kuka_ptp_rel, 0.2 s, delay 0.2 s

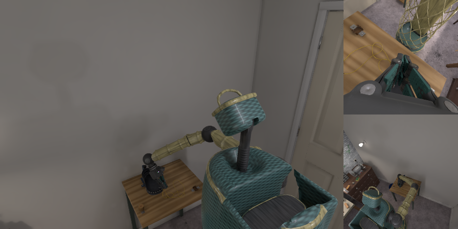R joints 85 2 68 73 115 93 41, 647 139 138, -51 -26 -82, -44 90 -1, 1. Torso joints 789. Camera -470 522 1313, 82 -35 -45, -42 -91 -5

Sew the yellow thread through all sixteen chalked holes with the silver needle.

PTP_REL {A1 -0.29, A2 1.78, A3 0.18, A4 3.72, A5 -1.80, A6 -1.79, A7 1.86}
GRIP(0.0)
